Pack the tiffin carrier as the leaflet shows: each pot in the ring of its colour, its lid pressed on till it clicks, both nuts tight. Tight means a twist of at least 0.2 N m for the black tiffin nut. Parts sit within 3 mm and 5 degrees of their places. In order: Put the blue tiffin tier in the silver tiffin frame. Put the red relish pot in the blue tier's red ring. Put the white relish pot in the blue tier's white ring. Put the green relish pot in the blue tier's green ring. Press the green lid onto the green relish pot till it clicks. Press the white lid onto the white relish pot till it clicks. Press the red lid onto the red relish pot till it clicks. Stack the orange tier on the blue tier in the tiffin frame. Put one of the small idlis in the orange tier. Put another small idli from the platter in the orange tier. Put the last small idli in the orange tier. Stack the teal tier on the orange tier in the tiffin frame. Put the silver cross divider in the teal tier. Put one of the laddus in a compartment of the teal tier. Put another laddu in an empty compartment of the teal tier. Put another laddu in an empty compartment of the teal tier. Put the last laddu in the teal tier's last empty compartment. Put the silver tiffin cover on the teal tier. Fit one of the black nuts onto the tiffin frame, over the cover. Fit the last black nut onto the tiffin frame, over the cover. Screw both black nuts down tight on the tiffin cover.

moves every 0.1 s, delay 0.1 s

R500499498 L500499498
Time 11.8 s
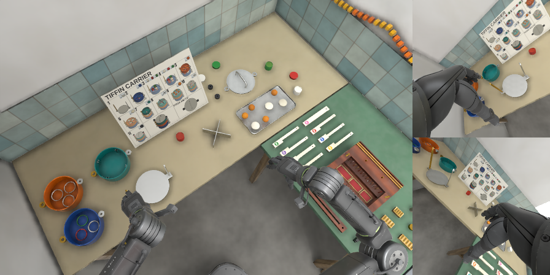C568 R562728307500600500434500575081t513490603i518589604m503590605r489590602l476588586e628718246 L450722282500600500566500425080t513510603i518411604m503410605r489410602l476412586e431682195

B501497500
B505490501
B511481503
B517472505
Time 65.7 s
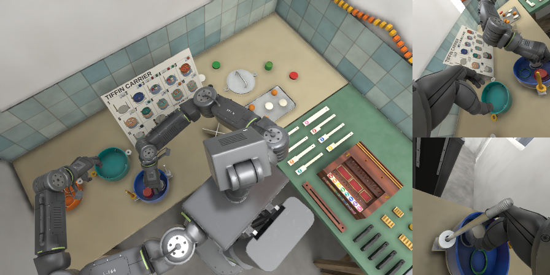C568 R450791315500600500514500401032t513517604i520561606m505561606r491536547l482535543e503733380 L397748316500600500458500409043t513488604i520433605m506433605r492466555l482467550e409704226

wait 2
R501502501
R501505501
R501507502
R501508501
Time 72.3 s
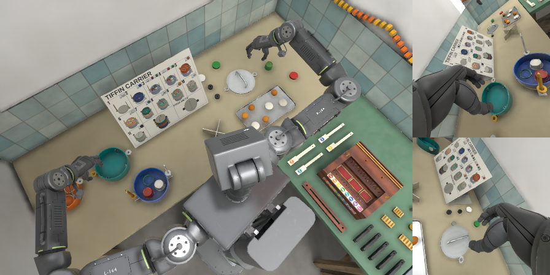C568 R557743445499600500407499537044t513511604i520567606m505567606r491533556l482533550e616708375 L398748316500600500458500409043t513488604i520433605m506433605r492466555l482467550e409703226

R545510551500525499500
R543517549500524499500
R540528545501522499500
R535538539501519499500
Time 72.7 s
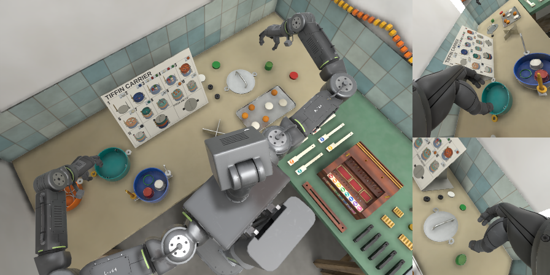C568 R571747461499600499420500560044t513511604i520567606m505567606r491533556l482533550e612708380 L398748316500600500458500409043t513488604i520433605m506433605r492466555l482467550e409703226

R528547531501515499500
R521553523501512499500
R515558515501508498500
R511560509501505498500
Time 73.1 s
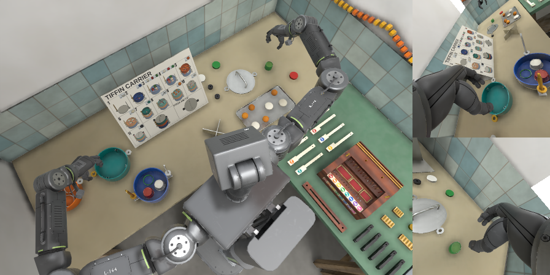C568 R579762472499600499431500572044t513511604i520567606m505567606r491533556l482533550e607710385 L398748316500600500458500409043t513488604i520433605m506433605r492466555l482467550e409703226

R507560504501503499500
R504560502
R503554500
R502544499501501499500
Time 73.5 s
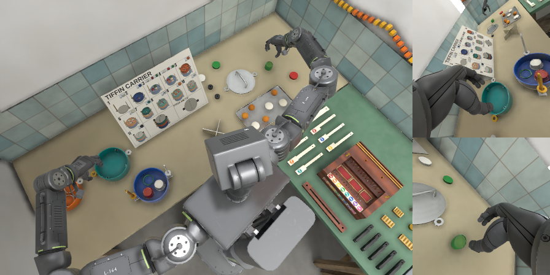C568 R581781474499600499433500575044t513511604i520567606m505567606r491533556l482533550e602714389 L398748316500600500458500409043t513488604i520433605m506433605r492466555l482467550e409703226

R502530499
R501516499
hold
hold
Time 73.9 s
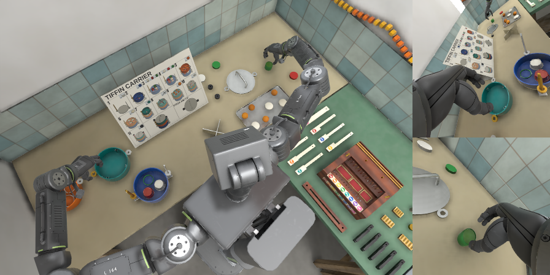C568 R581791474500600500434500575044t513511604i520567606m505567606r491533556l482533550e599716391 L398748316500600500458500409043t513488604i520433605m506433605r492466555l482467550e409703226

hold
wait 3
R498498498
hold
hold
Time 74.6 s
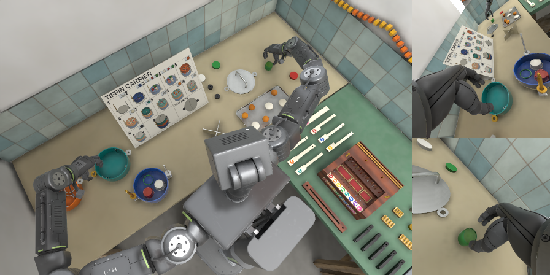C568 R581792474500600500434500575044t513511604i520567606m505567606r491533556l482533550e599716391 L398748316500600500458500409043t513488604i520433605m506433605r492466555l482467550e409703226

R500499498
hold
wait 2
R501504498t500496500i500504500m500504500
R502509498
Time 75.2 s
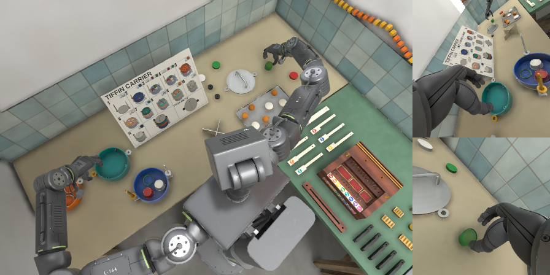C568 R581792474500600500434500575045t513510604i520568606m505568606r491533556l482533550e599716391 L398748316500600500458500409043t513488604i520433605m506433605r492466555l482467550e409703226

R502515497
R502518497
R502517498
R501515498
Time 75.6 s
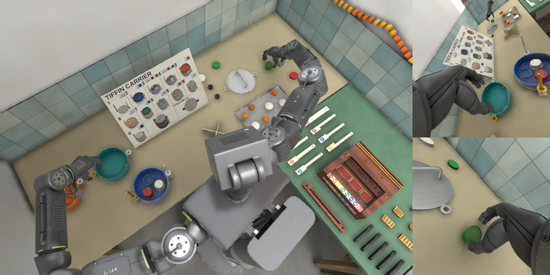C568 R581797473500600500434500575051t513507604i520571606m505571606r491533556l482533550e597719392 L398748316500600500458500409043t513488604i520433605m506433605r492466555l482467550e409703226

hold
hold
R500501499
hold
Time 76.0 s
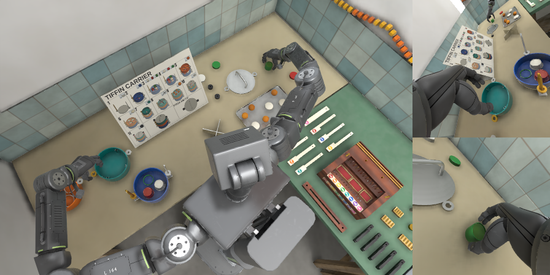C568 R582800473500600500434500575051t513507604i520571606m505571606r491533556l482533550e596720392 L398748316500600500458500409043t513488604i520433605m506433605r492466555l482467550e409703226

hold
hold
Rt500506500i500496500m500495500
hold
Rt500506500i500495500m500495500
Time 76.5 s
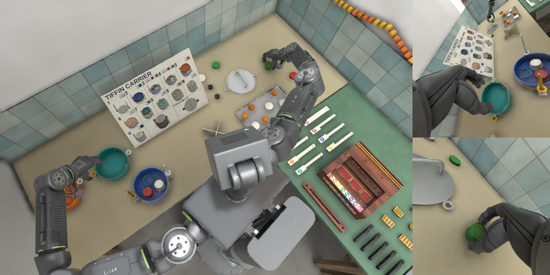C568 R582800473500600500434500575044t513511604i520568606m505568606r491533556l482533550e596721392 L398748316500600500458500409043t513488604i520433605m506433605r492466555l482467550e409703226

Rt500504500i500495500m500494500
Rt500504500i500495500m500495500
Rt500504500i500495500m500494500
Ri500494500m500494500
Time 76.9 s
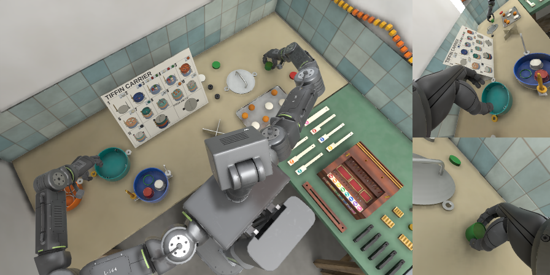C568 R582800473500600500434500575035t513515604i520562606m505562606r491533556l482533550e596721392 L398748316500600500458500409043t513488604i520433605m506433605r492466555l482467550e409703226

Rt500499500i500494500m500500499
Rt500504500i500498500m500498499
Rt500512498i500497499m500495498r500501498l501500498
Rt501516497i499496498m500493498r500500497
Rt501514497i499495498
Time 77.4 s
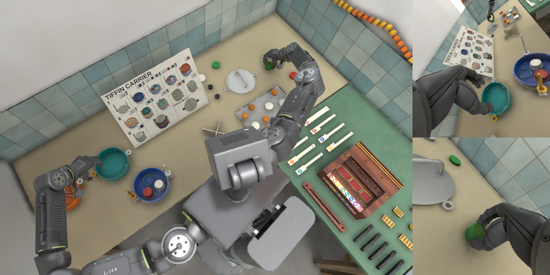C568 R582800473500600500434500575032t513516605i520560606m505561605r491534554l482533549e596721392 L398748316500600500458500409043t513488604i520433605m506433605r492466555l482467550e409703226

R500496499t501514497i499493498m500492498r500500498l501500498
R500491499r500500498
R500480498r500500498l501500498
R499467497
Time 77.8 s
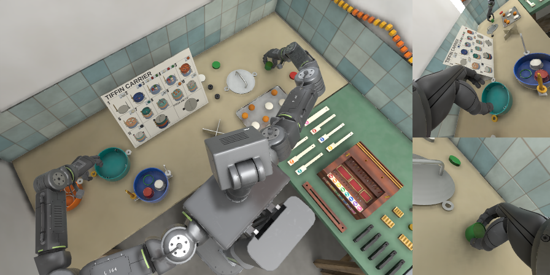C568 R582799473500600500434500575032t513516604i520560605m505560605r492534552l483533547e597719392 L398748316500600500458500409043t513488604i520433605m506433605r492466555l482467550e409703226

R495455490i499493499r500500498l500500498
R489447481t501515497m500491498r500500498
R481449469t501517496i499492498m500490497r500500498
R474458457t501519496i499491498r500501498l500501499
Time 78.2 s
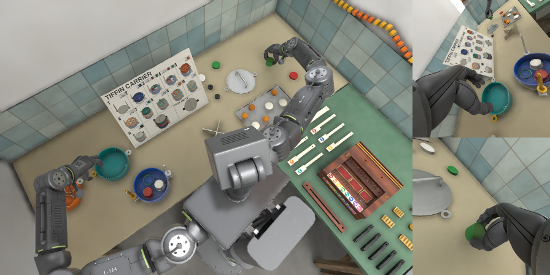C568 R579785470500600500434500575032t513516604i520560605m506560606r492533550l482533545e607711385 L398748316500600500458500409043t513488604i520433605m506433605r492466555l482467550e409703226

R468470448
R464481442l500501499
R463488440r500501499l500501499
R463491440
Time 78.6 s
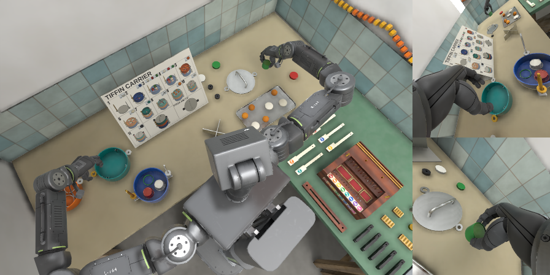C568 R570776454501600501434500575031t513516605i520560605m506560605r492534548l482534544e617704374 L398748316500600500458500409043t513488604i520433605m506433605r492466555l482467550e409703226

R467493446
R473495457
R482497470
R490499483
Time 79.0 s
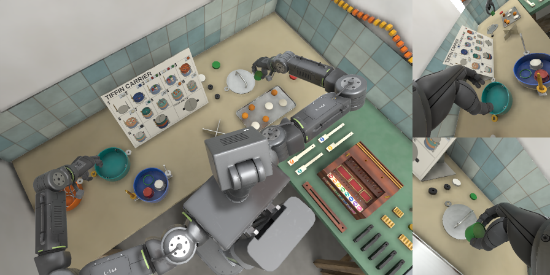C568 R559774438500600501434499575031t513516605i520560605m506560605r492535548l482534543e619698369 L398748316500600500458500409043t513488604i520433605m506433605r492466555l482467550e409703226

hold
hold
hold
hold
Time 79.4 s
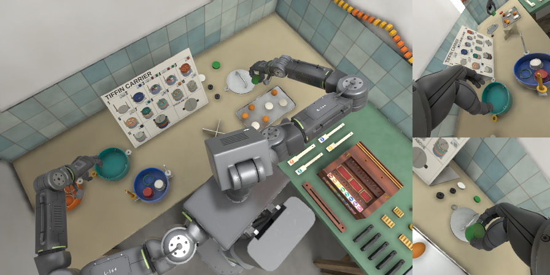C568 R558774435500600500434500575031t513516605i520560605m506560605r492535548l482534543e620698368 L398748316500600500458500409043t513488604i520433605m506433605r492466555l482467550e409703226

R500499499
L500499499
R500494499t502519495m499489496r500501499l500501500e499495501 L500494499e500495501
R500486499e500488500 L500486499e500488501
R500476499e500480499 L500477499e500480500
R501472499e501477499 L501473499e500477501
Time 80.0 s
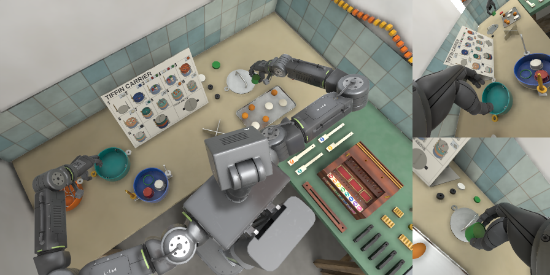C568 R558771435500600500434500575031t514516604i520560605m505560605r492536547l482535543e620695368 L398746316500600500458500409043t513488604i520433605m506433605r492466555l482467550e409700226

R501471499e500475500 L501472499e500475501
R500475499e500476501 L501475499e500475501
R500482499e499478503 L500482499e500478500
L500491499
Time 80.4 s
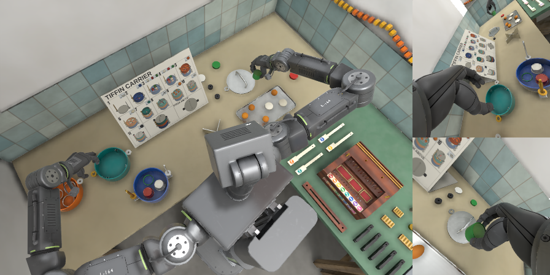C568 R558762435500600500434500575031t514516604i520560605m505560605r492536547l482535543e620687368 L398737316500600500458500409043t513488604i520433605m506433605r492466555l482467550e409692226

hold
hold
hold
R500499498
R495500493500497500500
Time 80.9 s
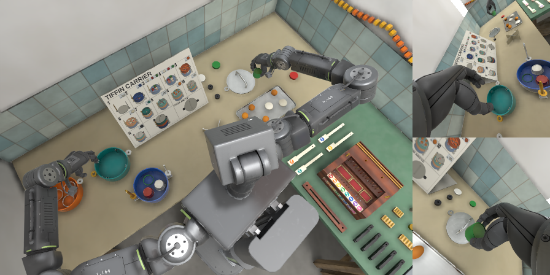C568 R558761435500600500434500575031t514516604i520560605m505560605r492536547l482535543e620685368 L398736316500600500458500409043t513488604i520433605m506433605r492466555l482467550e409691226

R487501486500494500500
R475503475500488500500
R464505466500483500500
R456506458500479500500
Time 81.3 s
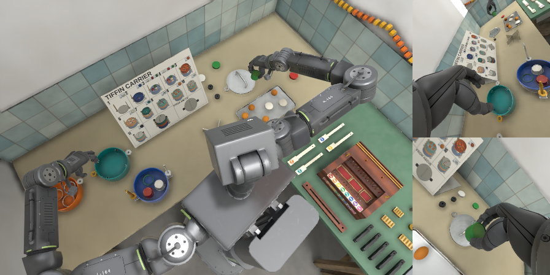C568 R553762430500600500428500569031t514516604i520560605m505560605r492536547l482535543e619685369 L398736316500600500458500409043t513488604i520433605m506433605r492466555l482467550e409691226

R452507454500477500500
R451507452500476500500t500519496m500490497
R451507452500475500500
R450507452500475500500
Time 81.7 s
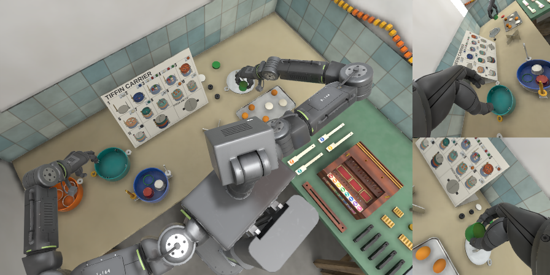C568 R537764416500600500413500549031t514516604i520560605m505560605r492536547l482535543e616688374 L397736316500600500458500409043t513488604i520433605m506433605r492466555l482467550e409691226

R450507452499475500500
R450507452499476500500
R450507452499476501500
R451507452500476501500
